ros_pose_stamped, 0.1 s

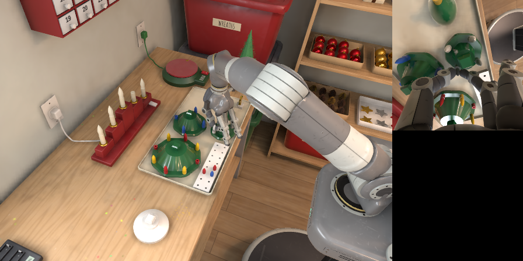R 564 -191 63, 0 0 -100, -91 41 0, 6, tips 0 -16 175, 30 105 172, 0 14 178, -30 94 176. Camera 322 626 896, 26 -65 -72, -92 -40 3
pose: {position: {x: 0.5638, y: -0.1910, z: 0.0625}, orientation: {x: 0.545, y: -0.838, z: 0.001, w: 0.002}}
gripper: {position: 0.0063}
thumb: {thumb_x: 0.0000, thumb_y: -0.0156, thumb_z: 0.1752}
index: {index_x: 0.0303, index_y: 0.1047, index_z: 0.1724}
middle: {middle_x: 0.0000, middle_y: 0.0140, middle_z: 0.1776}
ring: {ring_x: -0.0303, ring_y: 0.0943, ring_z: 0.1765}

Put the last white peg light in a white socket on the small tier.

pose: {position: {x: 0.5638, y: -0.1909, z: 0.0544}, orientation: {x: 0.546, y: -0.838, z: 0.001, w: 0.002}}
gripper: {position: 0.0000}
thumb: {thumb_x: 0.0000, thumb_y: -0.0085, thumb_z: 0.1726}
index: {index_x: 0.0303, index_y: 0.1085, index_z: 0.1697}
middle: {middle_x: 0.0000, middle_y: 0.0033, middle_z: 0.1734}
ring: {ring_x: -0.0303, ring_y: 0.0942, ring_z: 0.1766}
